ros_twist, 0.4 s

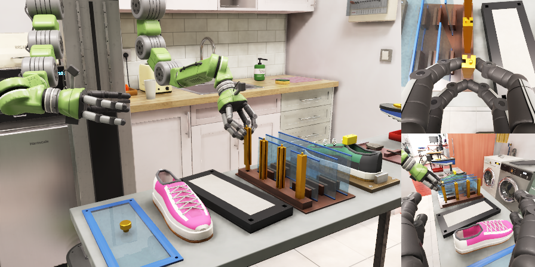R 700 -133 274, 37 91 -16, 93 -38 0, 126, tips 18 -74 147, 18 74 147, -18 74 147, -18 -74 147. L 684 252 144, 64 -1 -77, -2 -100 0, 10, tips 18 13 146, 18 -13 145, -18 -5 145, -18 5 145. Base. Camera 1565 -398 448, -84 47 -27, 49 87 -2

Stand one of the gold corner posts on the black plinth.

right_twist: {linear: {x: 0.000, y: 0.000, z: 0.000}, angular: {x: 0.00, y: 0.00, z: 0.00}}
right_gripper: {position: 0.126}
right_thumb: {thumb_x: 0.000, thumb_y: 0.000, thumb_z: 0.000}
right_index: {index_x: 0.000, index_y: 0.000, index_z: 0.000}
right_middle: {middle_x: 0.000, middle_y: 0.000, middle_z: 0.000}
right_ring: {ring_x: 0.000, ring_y: 0.000, ring_z: 0.000}
left_twist: {linear: {x: -0.027, y: -0.135, z: 0.080}, angular: {x: 0.00, y: 0.00, z: 0.10}}
left_gripper: {position: 0.000}
left_thumb: {thumb_x: 0.000, thumb_y: 0.000, thumb_z: 0.000}
left_index: {index_x: 0.000, index_y: 0.000, index_z: 0.000}
left_middle: {middle_x: 0.000, middle_y: 0.000, middle_z: 0.000}
left_ring: {ring_x: 0.000, ring_y: 0.000, ring_z: 0.000}
cmd_vel: {linear: {x: 0.000, y: 0.000}, angular: {z: 0.000}}
